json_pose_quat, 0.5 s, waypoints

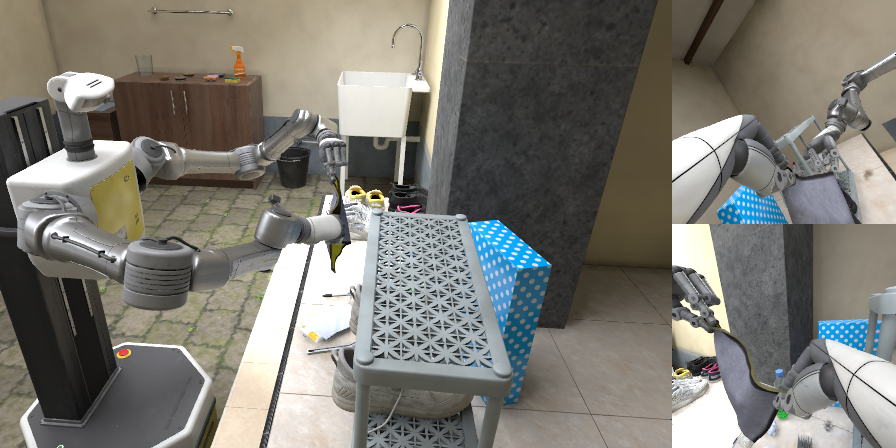R 662 43 373, 5 69 -72, 95 18 25, 0, tips 17 42 135, 18 56 136, 7 48 68, -11 47 60. L 658 183 483, 18 -65 -73, -27 69 -68, 0, tips 17 -41 135, 18 -55 135, 7 -48 68, -11 -46 60. Camera 750 -1083 972, -6 89 -45, 100 7 2
{"right": {"position": [0.662, 0.043, 0.373], "rotation": [0.202, -0.554, -0.743, -0.317], "gripper": 0.000, "thumb": [0.017, 0.042, 0.135], "index": [0.018, 0.056, 0.136], "middle": [0.007, 0.048, 0.068], "ring": [-0.011, 0.047, 0.060]}, "left": {"position": [0.658, 0.183, 0.483], "rotation": [0.036, -0.159, 0.917, -0.363], "gripper": 0.000, "thumb": [0.017, -0.041, 0.135], "index": [0.018, -0.055, 0.135], "middle": [0.007, -0.048, 0.068], "ring": [-0.011, -0.046, 0.060]}}

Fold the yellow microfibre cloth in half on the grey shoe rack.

{"right": {"position": [0.657, -0.024, 0.439], "rotation": [0.024, -0.589, -0.757, -0.282], "gripper": 0.001, "thumb": [0.022, 0.079, 0.117], "index": [0.026, 0.021, 0.116]}, "left": {"position": [0.659, 0.142, 0.501], "rotation": [0.089, -0.307, 0.891, -0.323], "thumb": [0.022, -0.076, 0.118], "index": [0.025, -0.022, 0.117], "ring": [-0.011, -0.046, 0.061]}}
